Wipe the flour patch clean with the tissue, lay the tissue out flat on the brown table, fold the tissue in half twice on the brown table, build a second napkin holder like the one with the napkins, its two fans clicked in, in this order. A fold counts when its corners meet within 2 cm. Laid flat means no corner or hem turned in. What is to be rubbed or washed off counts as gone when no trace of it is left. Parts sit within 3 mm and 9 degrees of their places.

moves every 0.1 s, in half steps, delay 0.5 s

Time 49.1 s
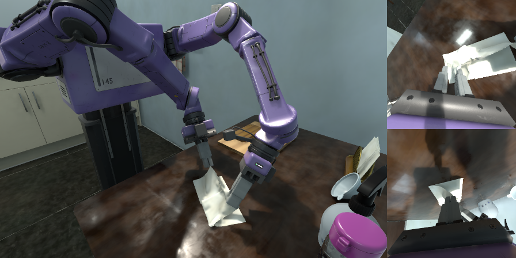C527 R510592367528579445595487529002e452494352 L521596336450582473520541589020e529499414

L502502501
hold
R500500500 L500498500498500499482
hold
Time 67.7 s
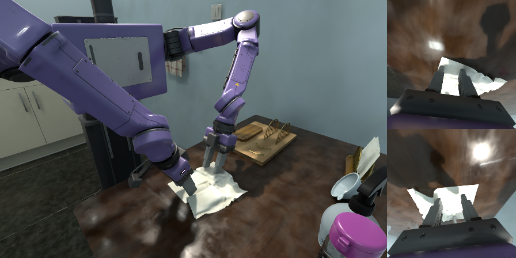C527 R494600354529591528432500573045e423488324 L513604378475594477568500427035e549500452

R484428472474500525500 L544436474516500484500
R483436476478500523500 L553436471518500481500e480460471
R487460484484500516500 L548446473517500483500
L538458479514500486500
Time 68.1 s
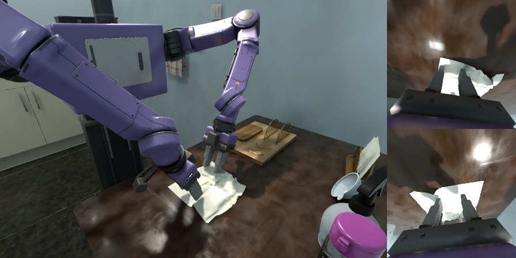C527 R497599350528592527432500573045e423489323 L513602378475594477568500427036e549499453

R498496496 L521476487
L511488493504500495500
R500500500
hold
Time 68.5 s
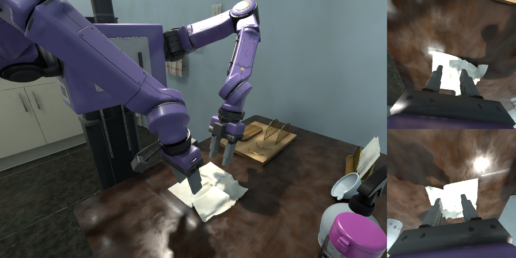C527 R496588345516598515432500573045e425478330 L520592375483597484568500427042e546491450

hold
R502510510509502492496 L489510485501500498495
R505524522517502483489 L477520468501500498486
R508540538528500472500 L464530447503500497500
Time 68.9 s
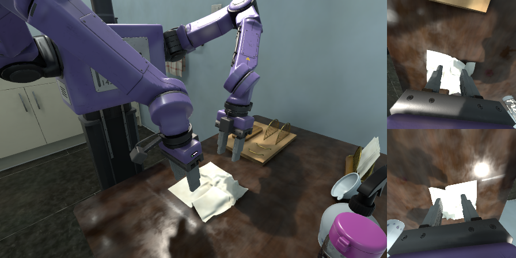C527 R495586344513598512432500573045e425476332 L524586372489599491568501427042e544488447

R510548544535500464497 L456538433503500497493
R510546542534500465500 L455542435503500497500e473528416
R508542535527502470500 L462544445501500496500e476532428
R505538522517502480500 L473546460
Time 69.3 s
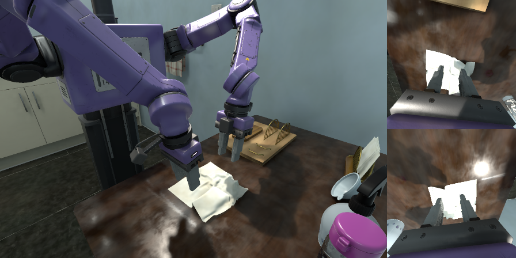C527 R495587345515598514432500573033e425476332 L524587371490599491568500427028e544488446

R504540514 L482548475
R501540506503500497500 L488548483
R500536503 L493544489
R500524500 L506530502
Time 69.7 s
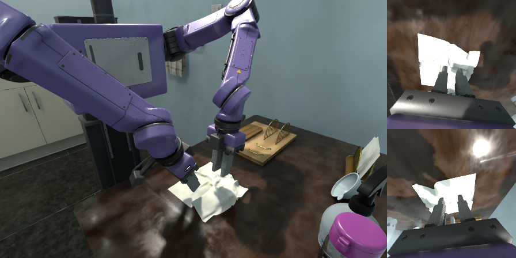C527 R497595352533589532432499573031e419487322 L517594360492599493568501427021e539491432

R500512500 L521514515
L531502525
L534500528
L534500528
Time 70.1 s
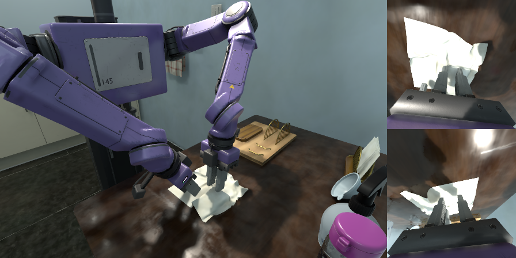C527 R497602354539585536432500573031e418496317 L513602355493600493568500427021e536496424

L534500528e520504532
L534500528
L536500529
L539500532
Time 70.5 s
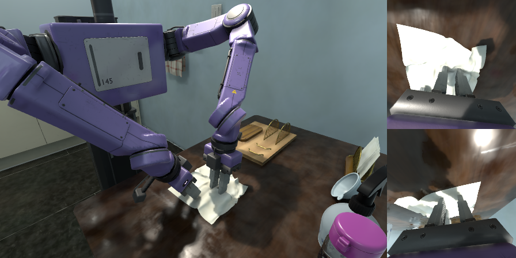C527 R497604354539585536432500574031e419498317 L517605358493599493568499427021e537498425

L543500533
L547500534
R500500500 L546498535500500500504
R498484499 L537486533
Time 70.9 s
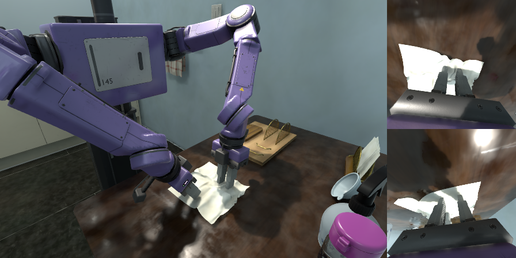C527 R497604354539585536432500574031e419498317 L523605362493599493568499427021e541498430

R498466499499500502504 L521470531499500502512
R495450491492500509500 L493440521e506470546
R490444481482500519506 L470418514497500503506e499458543
R484440469472498531500 L460414508497500503500e494454536
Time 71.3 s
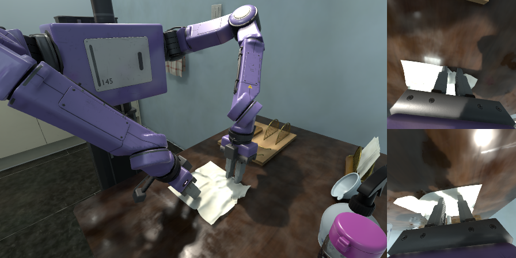C527 R497604354539585536432500574031e419498317 L530605368493599492568499427023e544498436

R481440464465500536503 L464426506499500504500
R482448462466500535500 L476454504
R486460470473500530500
R491476482485500519500
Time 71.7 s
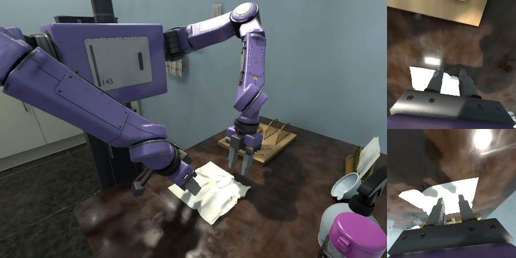C527 R497598353536587534432499574041e418494318 L533598373492599492568499427044e546495444

R496488492 L498500499500500500500
hold
hold
hold
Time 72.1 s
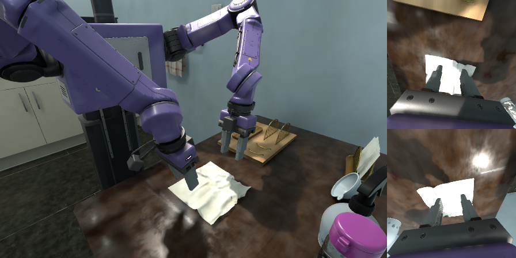C527 R494588347518597517432500573044e423478329 L527586374490599491568500427043e544488449

R510510513497500503492e518506510 L483510502492500509496
R521522528493500505479e539512525 L463522501481500520488
R536534545491500508500 L441536503471500533500
R542542556490500510494 L427542504461500541494
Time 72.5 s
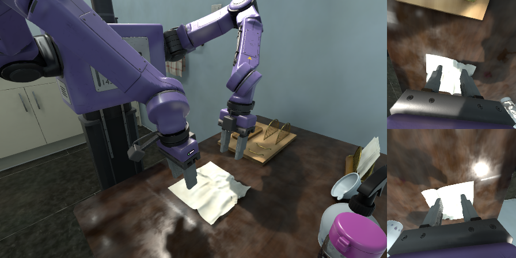C527 R493586346513598512432499574044e425474333 L527586374490599491568500427043e544487449

R541546554490500510500 L427542504460500542500
R534546544492500506500 L435540504464500538500
R524546530495500503500 L456540503475500524500
R519546521 L475542502
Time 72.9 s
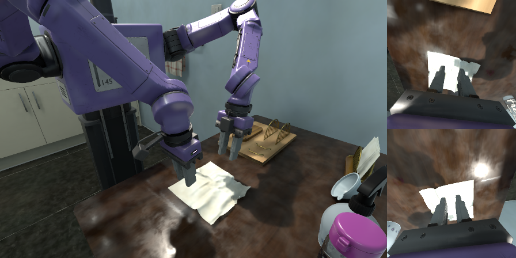C527 R495588348511599510432500573023e428475335 L523589374483597485568500427031e546490451

R514544514 L489542501496500505500
R514542509 L494540501
R517528496 L500528500
R522514479
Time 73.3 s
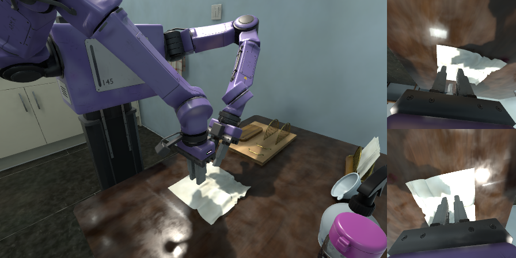C527 R502596357505600505432500574017e440480344 L511596375462585465568500427025e550502462

R524502468
R525500463
R526500462
R526500462
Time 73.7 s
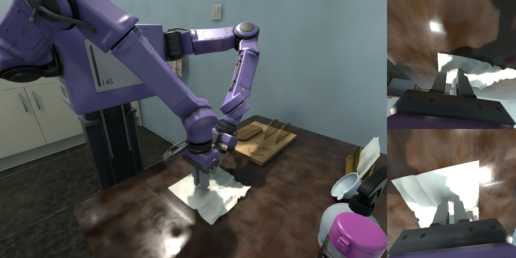C527 R505604360505600504432500574017e446486347 L509603375459583462568500427025e551509462

R526500462
R526500462
R526500462
R527500458
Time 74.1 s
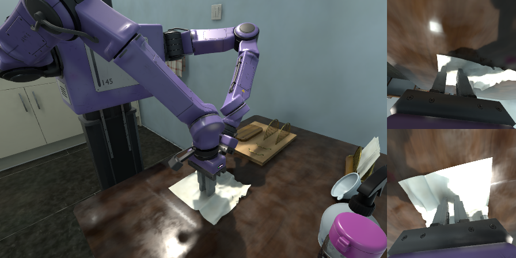C527 R509605354505600504432500574017e447491345 L509604375459583462568500427025e551509461

R527500455
R528500450
R529500452
R528498450
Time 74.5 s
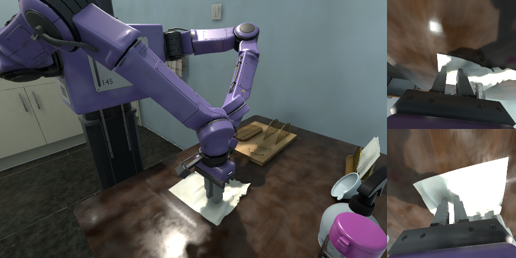C527 R513605348505600504432500574017e447495343 L509604375459583462568500427025e551509461

R524494452
R513486456501500498506 L500500500
R485466475504500495500 L500482500
R454446493506500492504 L503462500503500497506e498482512
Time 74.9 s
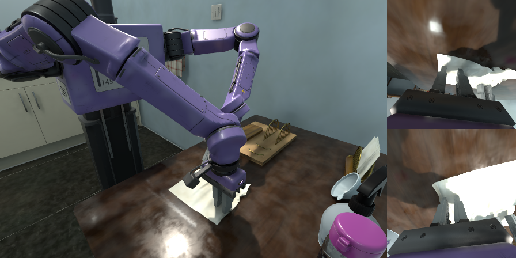C527 R518605340505600504432500574017e447500341 L509604375459583462568500427025e551509461

R430428507508500491500 L517448498511500486500
R419424514508500491503e421402458 L534444497523500475511
R429432514508500494500 L552444493535500464500
R441446511507500495500 L560446493540500458504
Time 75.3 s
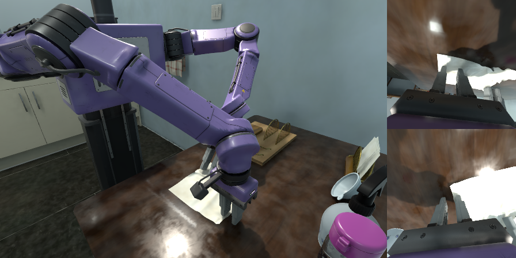C527 R521603332505600505432500574023e447505339 L509603375459583462568500427025e551509461

R465468508 L558450493536500460500
L547460497529500467500
L530474499519498480500
hold
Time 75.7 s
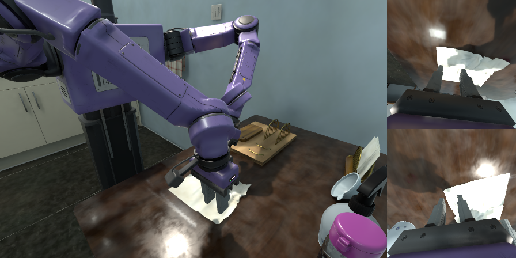C527 R510592333511599509432501574030e437491333 L513595375466589469568500426040e550503461

hold
hold
hold
R492510522509500492500 L491510485501494498495
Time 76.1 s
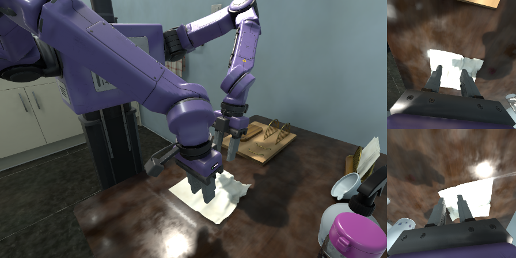C527 R504586334513599511432501574030e429483330 L522587374487598488568500426044e545488450

R485520547517500483500 L484520469503488497486
R475534575524500473500 L473534447507478495500e477508421
R470540590529498467500 L468540435508474494496
R469542594532498467500 L468544438507474495500
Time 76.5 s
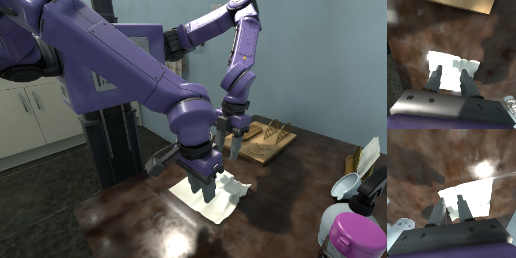C527 R504586334512599511432500574030e429483330 L523586373490599490568500427044e543486448

R473540586531500469500 L472544449504480495500
R481540564523500478500 L481546464
R488542540513500487500 L486548476
R494542516 L493546484500498500500
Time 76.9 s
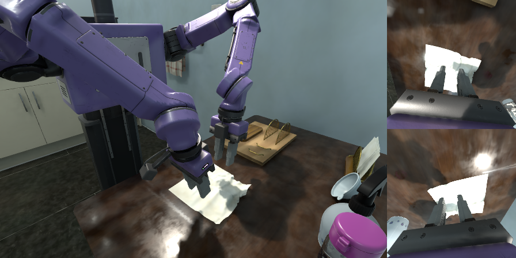C527 R502590343523595521432500574030e425484327 L520590368493599492574500433026e541486441

R498542506 L497540487
R499528502 L511528493
L525514498
R500504500 L537504499498500499500e516514516
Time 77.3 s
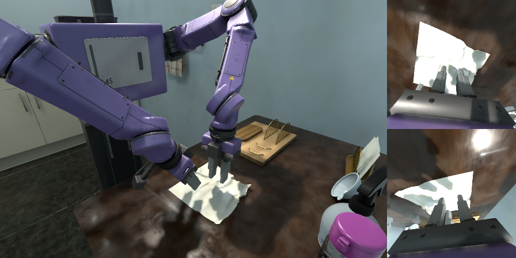C527 R497597356538585536432500573030e419491320 L516598359496600495581500441026e535490426

R500502500 L543500501
L543500501
L543500501
L543500501
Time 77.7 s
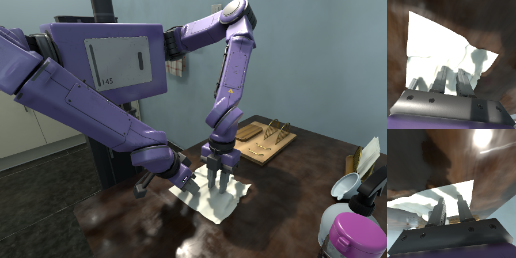C527 R497604358539585537432500573030e420496318 L516605357496600495581501442026e534495422

L543500501
L546500501
L546500501
L548500501
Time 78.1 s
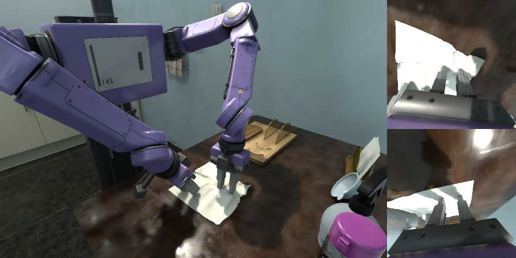C527 R497604358539585537432500573030e420497318 L523605357496600494581500442026e537497424

L551500501
L552500499
R500498500 L552500499
R501480498 L552498499
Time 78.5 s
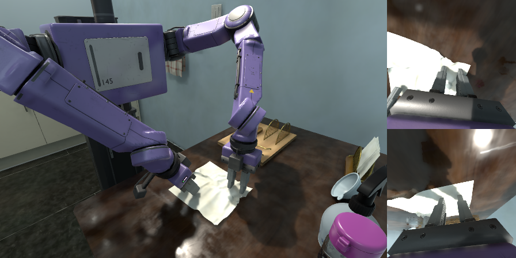C527 R497604358539585537432500573030e420497318 L531605357496600494581500442026e539499427

R504460493499500502500 L548494501
R511444468488500511500 L522474508499508502500e511496525
R518442440479500522500 L490452518496516502503e514476537
R527444416469500531500 L458430525493524505500e513458550
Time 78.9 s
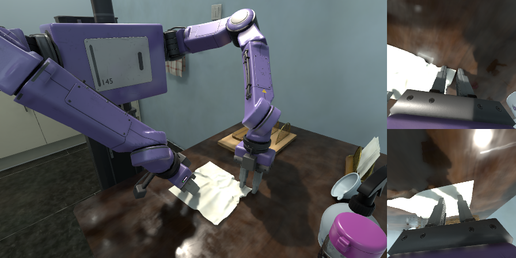C527 R497604358539585537432500573030e420497318 L539605357496600494581500442026e541501429

R529446408468500536500 L443420528493526505503e510448554
R527452414471500533500 L441426524495524506500
R523460428476500527500 L451440519496520505500
R514476455484500516500 L469462513
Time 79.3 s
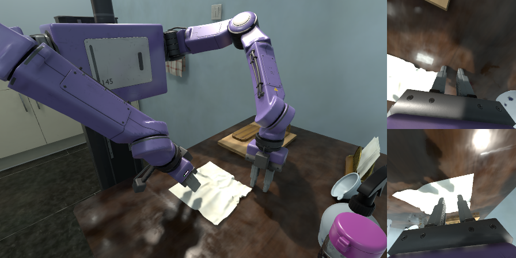C527 R498597354536587534432500573030e419492319 L546603358495600494580500440026e542503431

hold
hold
hold
hold
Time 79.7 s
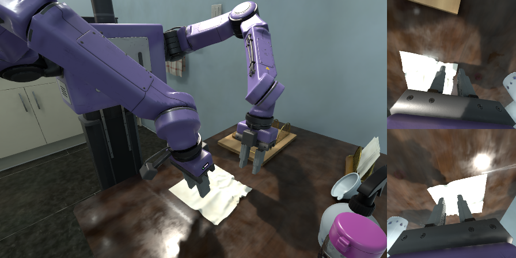C527 R502588339518597517432499573030e426484327 L537590363492599491570499429030e544495440

R515516491495500503500 L505516488503500497500
R528534482490500510500 L510534475508500494500
R545554470484500516500 L519556461512500489500
R552564465482502519500 L521566455514500486500
R547564471484500516500 L518566463510500488500
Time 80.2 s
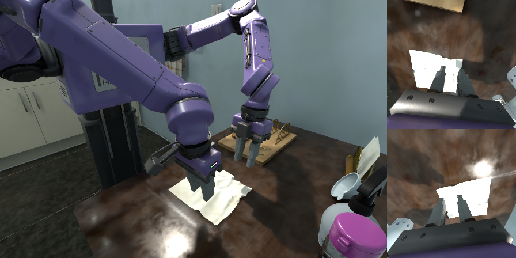C527 R504586335513598513432499573030e429483330 L535586364490599491568500427030e544492443

R532558483487500510500 L511558478508500491500
R515552491 L505550491e493536474
R505546497 L500542497
R503530497 L498528499
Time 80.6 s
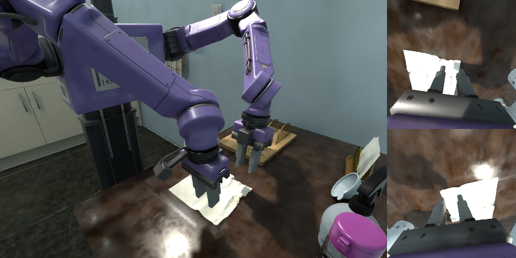C527 R508591333508599508432500573030e435487333 L536591360493600494568500427030e542494436

R501516498500500500500 L501514498
hold
hold
hold
